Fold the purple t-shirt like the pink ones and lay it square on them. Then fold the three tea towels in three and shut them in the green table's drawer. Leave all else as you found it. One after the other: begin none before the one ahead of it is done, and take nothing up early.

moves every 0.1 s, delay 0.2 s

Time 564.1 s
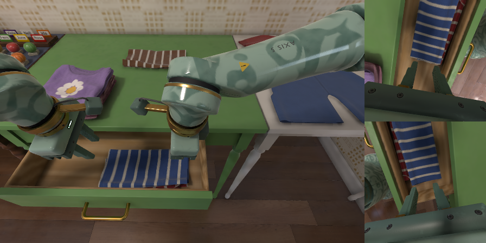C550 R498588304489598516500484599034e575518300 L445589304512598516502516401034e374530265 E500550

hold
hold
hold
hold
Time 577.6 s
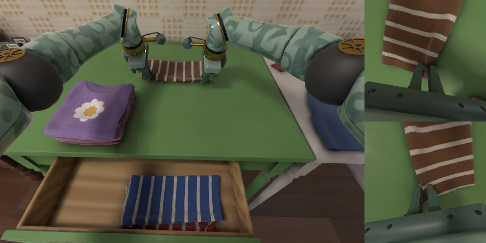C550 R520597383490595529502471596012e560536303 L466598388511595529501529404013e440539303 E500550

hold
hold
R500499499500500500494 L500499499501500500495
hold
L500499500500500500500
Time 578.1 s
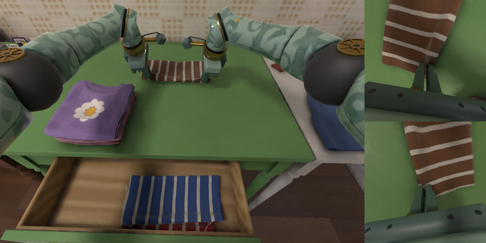C550 R520597383490595529502471596002e560536303 L467598388511595529501529404002e440539303 E500550

hold
hold
hold
hold
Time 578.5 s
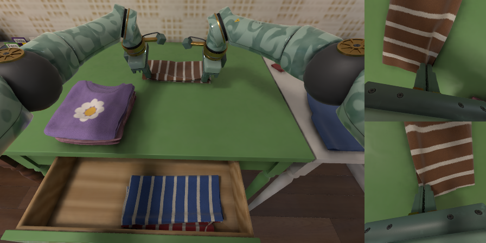C550 R520597383490595529502471596002e560536303 L467598388511595529501529404002e440539303 E500550

hold
R500490502502500500500 L500490500501500500500
R500481505503500500500 L500481501503500500500
R500476505503500500500 L500476501503500500500
R500477504503500500500 L500477501502500500500
R500478503 L501478501502500500500
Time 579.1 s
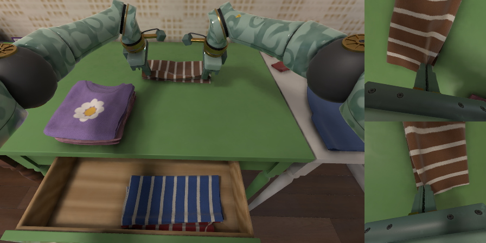C550 R520593384490595531502469595002e560534303 L467594388511594531501531405002e438537302 E500550

R500478502502500500500 L501478500
R500477501 L500478499501500500500
R501478499 L501478498501500500500
R501479499501500500500 L501478498501500500500
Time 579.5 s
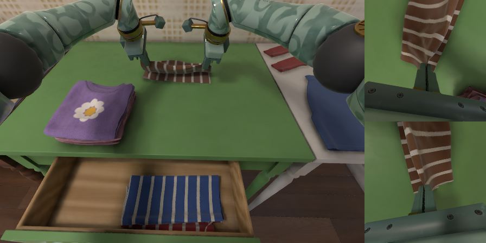C550 R520584386490594534502466594002e560529303 L467585389510594533501533406002e436532302 E500550

R501479499 L500478498501500500500
R501478500 L500478497501500500500
R500479499 L501478497
R500479499501500500500 L501478496
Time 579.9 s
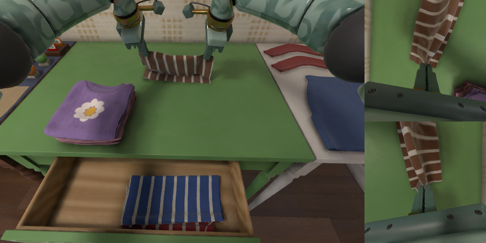C550 R521574386490593535502465594002e560524302 L467575389510593535501535406002e435527302 E500550

R501481499 L502480496
R501487499 L501487497
hold
hold
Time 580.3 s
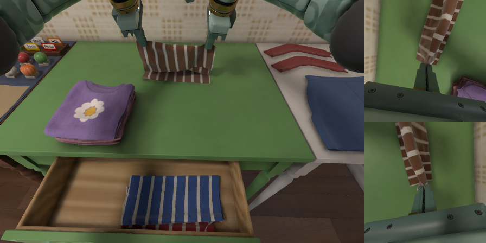C550 R521565386490593536502464593002e559520301 L467566387510593535502535406002e435522301 E500550

R500500500
L500499499501500500500
hold
hold
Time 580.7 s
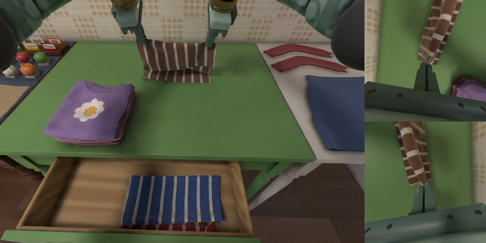C550 R521564386490593536502464593002e559519301 L468565387510593535501535406002e435521301 E500550

hold
hold
hold
hold
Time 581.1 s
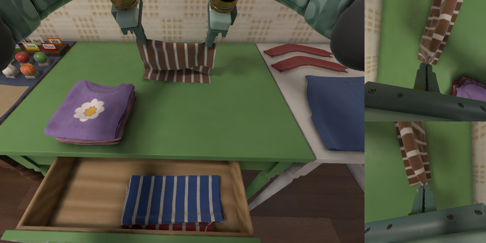C550 R521564386490593536502464593002e559519301 L468565387510593536501536407002e434521301 E500550

hold
hold
hold
hold
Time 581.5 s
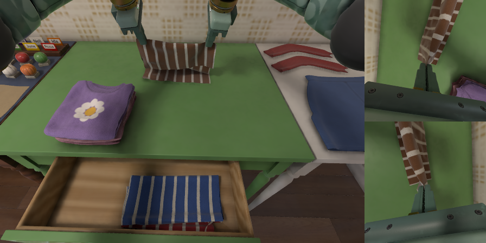C550 R521564386490593536502464593002e559519301 L468565387510593536501536407002e434521301 E500550

hold
R501487497501500500500 L501487496
R502475494 L502475494501500500500
R504470492501500500500 L502470491
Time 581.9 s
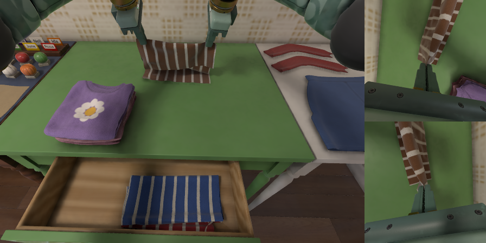C550 R521564386490593536502464593002e559519301 L468565387510593536501536407002e434521301 E500550

R504472492501500500500 L503472491501500500500
R504474493 L503474491
R504474491 L504475490
R504474490 L504474489
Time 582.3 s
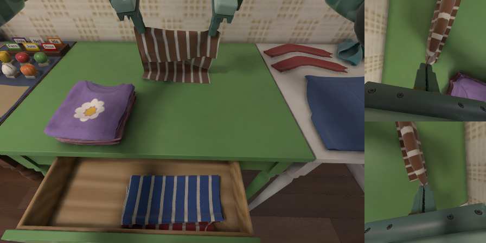C550 R522553383490592537502463593002e562513299 L469553384510592537502537407002e433515299 E500550

R505473490 L505473489
R505472490 L505473489
R506473489499500500500 L505473488499500500500
R506475487 L506474487
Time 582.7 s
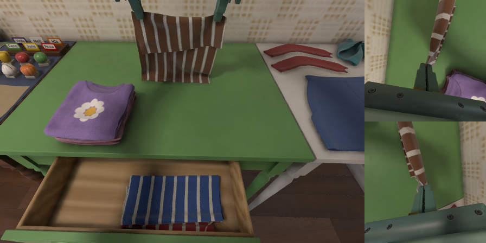C550 R524542380490592537502463593002e564506297 L470542380511592537502537407002e433508297 E500550

R506478486498500500500 L506478487499500500500
R506482485498500500500 L505483485498500500500
R505487484498500500500 L505487483498500500500
R505493481498500500500 L505492481498500500500
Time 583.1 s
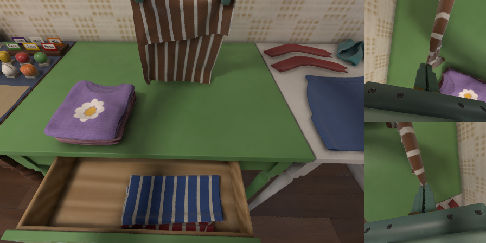C550 R527532375490593536502464593002e567500294 L473533376511593536502536407002e435502295 E500550

R505496478497500500500 L504496478497501500500
R505497474496500500500 L503498473496501500500
R504497470496500500500 L503498470495500501500
R504498467495500500500 L503498467495500501500
